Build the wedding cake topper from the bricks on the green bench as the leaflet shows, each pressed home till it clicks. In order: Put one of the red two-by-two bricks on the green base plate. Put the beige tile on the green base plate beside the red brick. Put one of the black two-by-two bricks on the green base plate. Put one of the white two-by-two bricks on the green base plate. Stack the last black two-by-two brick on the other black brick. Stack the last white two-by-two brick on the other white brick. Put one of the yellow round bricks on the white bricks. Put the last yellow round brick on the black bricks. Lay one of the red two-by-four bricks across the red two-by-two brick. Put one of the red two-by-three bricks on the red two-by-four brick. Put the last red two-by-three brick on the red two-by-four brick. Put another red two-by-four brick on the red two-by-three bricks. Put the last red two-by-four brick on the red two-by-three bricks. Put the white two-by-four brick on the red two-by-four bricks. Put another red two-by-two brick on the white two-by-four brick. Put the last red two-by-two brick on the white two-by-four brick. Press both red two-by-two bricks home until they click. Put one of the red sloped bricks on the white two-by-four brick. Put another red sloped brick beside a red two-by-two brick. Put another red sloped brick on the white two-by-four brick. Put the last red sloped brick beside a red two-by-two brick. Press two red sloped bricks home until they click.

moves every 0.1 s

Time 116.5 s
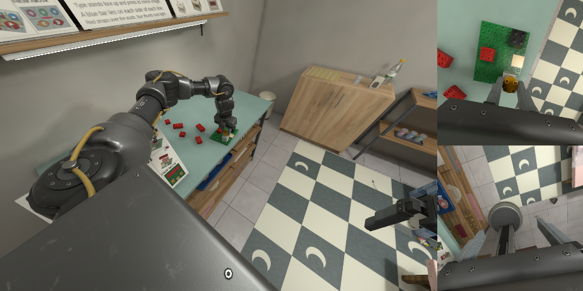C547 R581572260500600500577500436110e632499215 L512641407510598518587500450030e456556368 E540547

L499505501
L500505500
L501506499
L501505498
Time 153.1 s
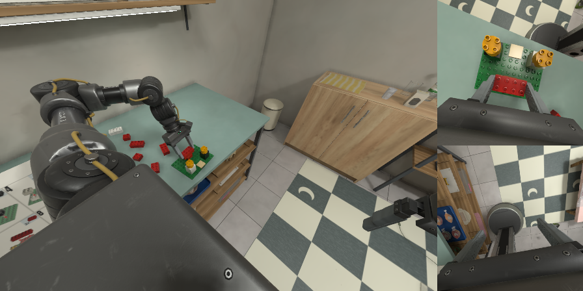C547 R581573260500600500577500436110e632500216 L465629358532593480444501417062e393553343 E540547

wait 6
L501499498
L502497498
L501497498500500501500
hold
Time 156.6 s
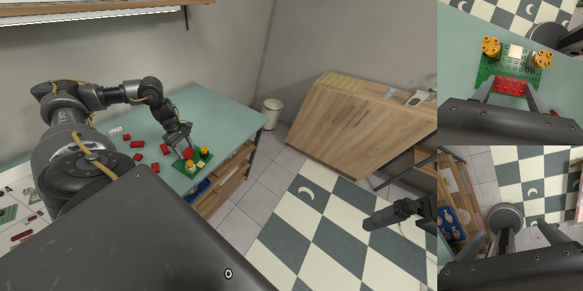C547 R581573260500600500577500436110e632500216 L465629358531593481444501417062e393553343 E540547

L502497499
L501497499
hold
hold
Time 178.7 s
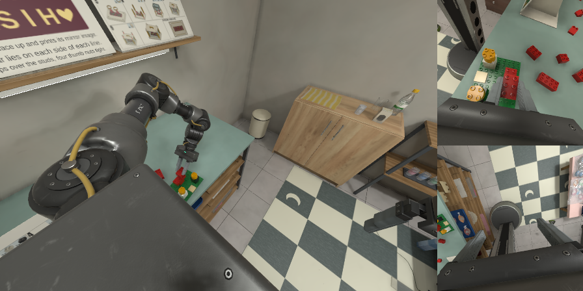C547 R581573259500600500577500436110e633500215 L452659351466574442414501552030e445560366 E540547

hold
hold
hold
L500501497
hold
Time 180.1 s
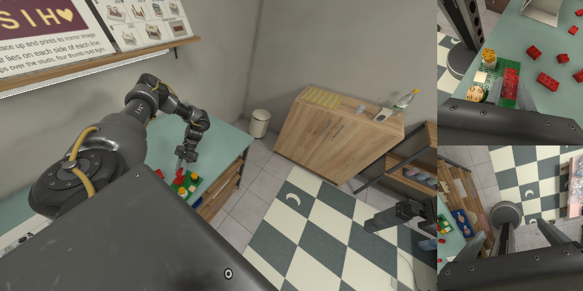C547 R581573259500600500577500436110e633500215 L452659350466574442414501552030e445560366 E540547

L501507500
L501506500
L501505498
L501505498
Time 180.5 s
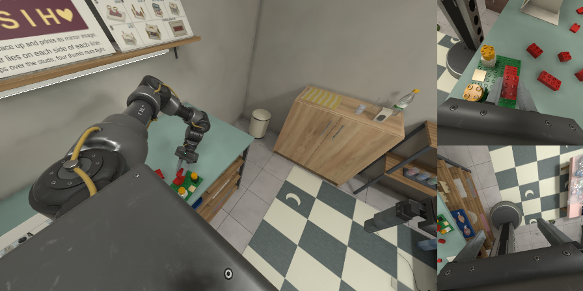C547 R581573259500600500577500436110e633500215 L452662351466574442414501552030e446562366 E540547

L501505498
L500506498501500500500
L500508498
L500509498
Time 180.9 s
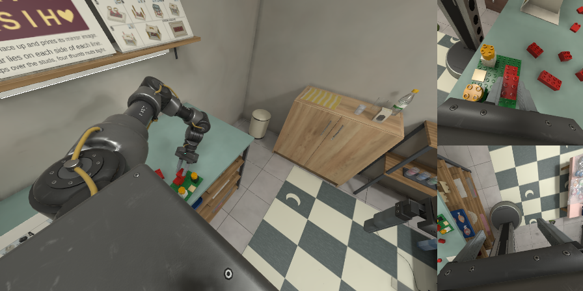C547 R581574259500600500577500436110e633500215 L451663352465574442415500552030e446562367 E540547

L499510498
hold
hold
L500505498
L501501498500500500500
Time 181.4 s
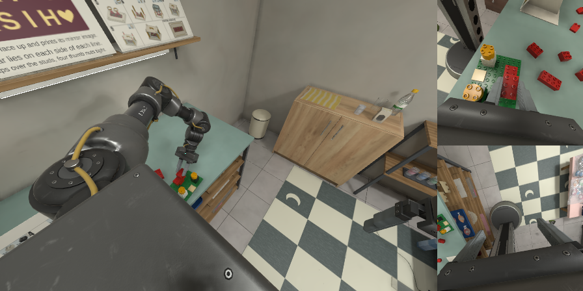C547 R581574259500600500577500436110e632500216 L451662352465574442415500552030e446562367 E540547

hold
L501500498
hold
hold
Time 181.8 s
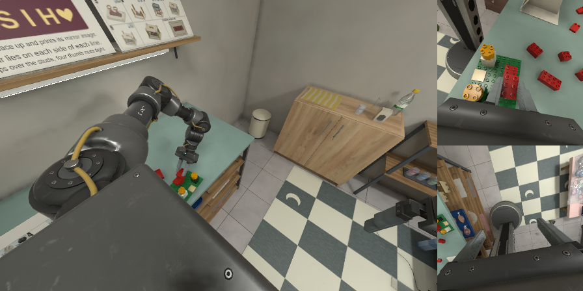C547 R581573259500600500577500436110e633500215 L452662351465574442415500552030e446562366 E540547

hold
hold
hold
hold
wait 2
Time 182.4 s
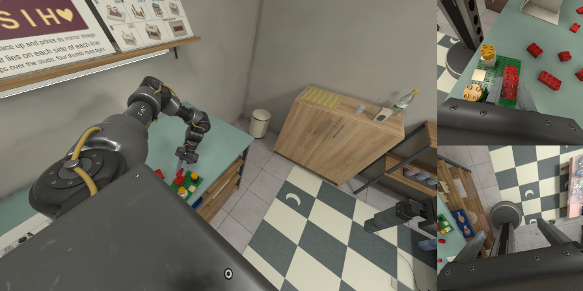C547 R581573259500600500577500436110e633500215 L452662351465574442415500552030e446562366 E540547

hold
L501499499
L501497499
L501497498
L502498497500499500500
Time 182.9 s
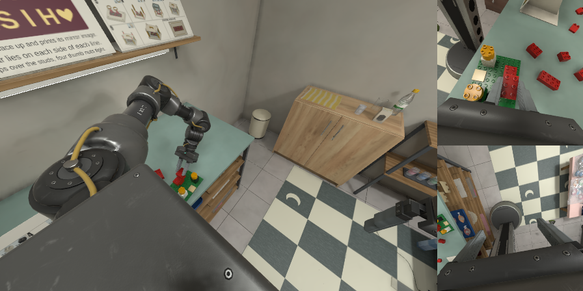C547 R581573259500600500577500436110e633500215 L452661351465574442415500552030e446561366 E540547

L502501497
L502502498
L501504498
L501504498
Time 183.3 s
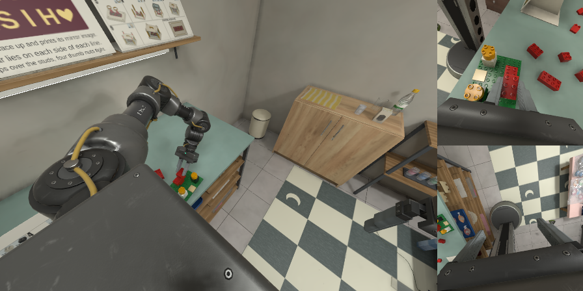C547 R581573259500600500577500436110e633500215 L452662351466574442414501551030e446562366 E540547

L500505498
L500506499501500500500
L500506499
L499508499
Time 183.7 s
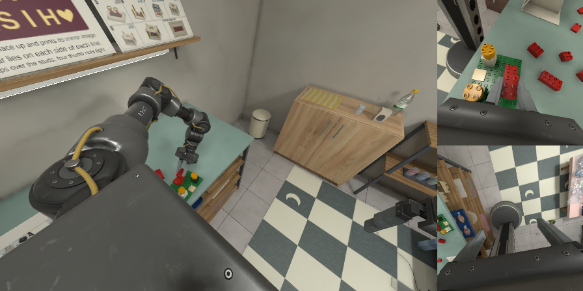C547 R581573259500600500577500436110e633500215 L451663351466574442414500551030e446563367 E540547

L499507499501500499500
hold
hold
L500503499500500500500
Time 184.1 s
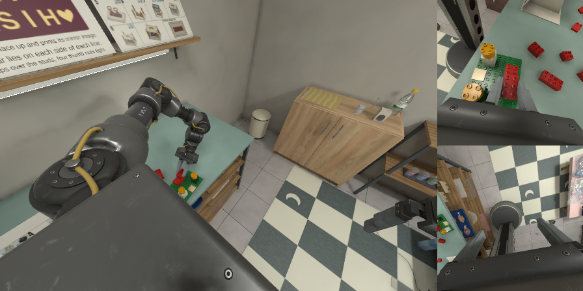C547 R581573259500600500577500436110e633500215 L451663351466574442414500551030e446563367 E540547

L501501499500500500510
L501500499
hold
hold
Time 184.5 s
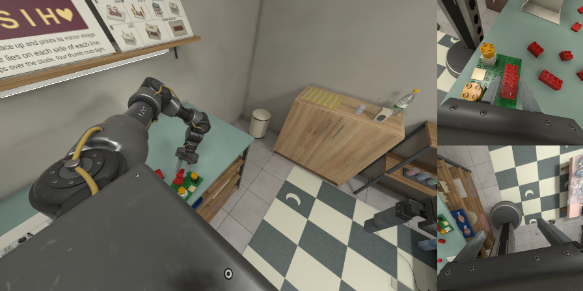C547 R581573259500600500577500436110e633500214 L452663351466574442414500551040e446563366 E540547

L501499497
L502492499
L501484501500499500512
L496475503503498497500
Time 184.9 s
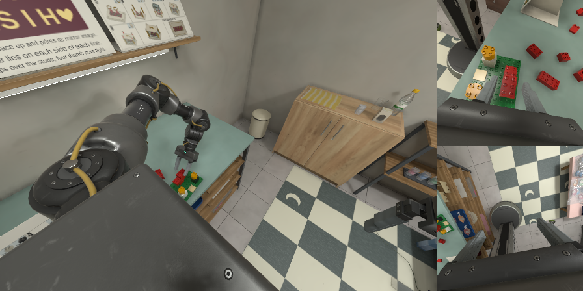C547 R581573259500600500577500436110e633500215 L452659352467574442414501551052e445561366 E540547

L486470500507496496500
L470479492512491495500e428477482
L457493484516485495500
L452502478518480496500
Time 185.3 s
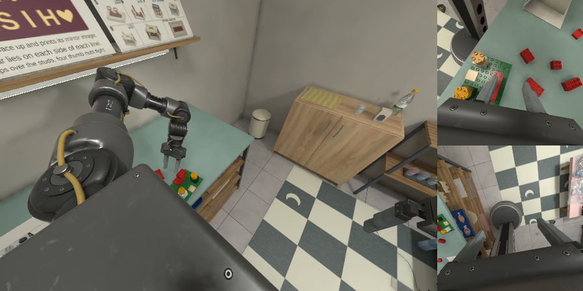C547 R581574259500600500577500436110e633500215 L439653349480586453407499538052e420553360 E540547

L455504476517477496500
L461504474515474497500
L467505473514471497500
Re487493520 L473507472513469499500e443502435
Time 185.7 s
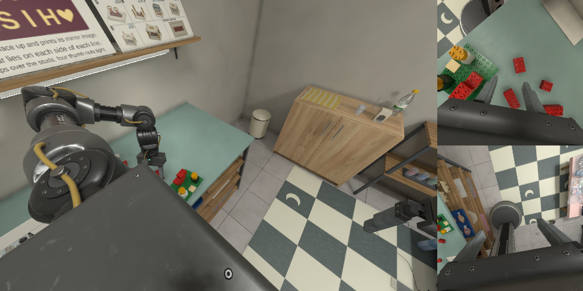C547 R581574259500600500577500436110e633500215 L424655339498595468400499502052e387555336 E540547

L476510470511468500500
L482516475508472501500
L491521481506479500500
L497522488503488500500
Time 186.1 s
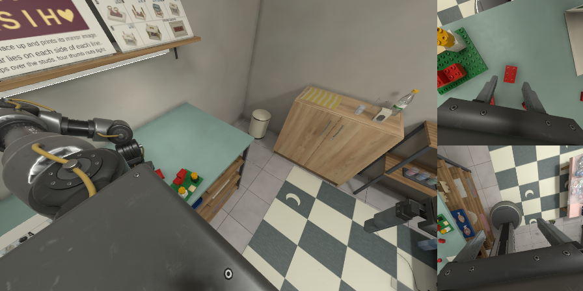C547 R581573259500600500577500436110e633500215 L417661331507598480405500467052e374554319 E540547

L500517494501494500500
L502510498
hold
hold
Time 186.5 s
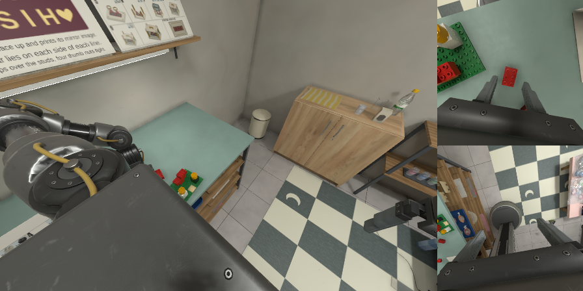C547 R581573259500600500577500436110e633500215 L417665330508598480407500464052e374554319 E540547

hold
hold
hold
L503500499
hold
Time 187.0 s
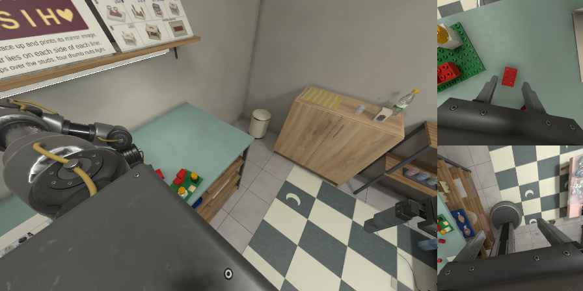C547 R581573259500600500577500436110e633500215 L417665330508598480407500464052e374554319 E540547

hold
hold
L502507498
L503515498e509499516
L502521497e514499523
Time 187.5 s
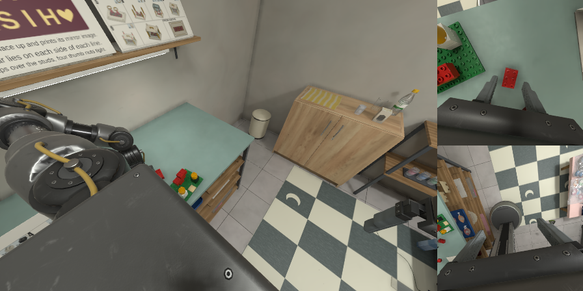C547 R581573259500600500577500436110e633500215 L417666330508598480407500465052e376554322 E540547

L503522497e515501523
L502519497e513503519
L502513497501500500500e510503514
L501507498
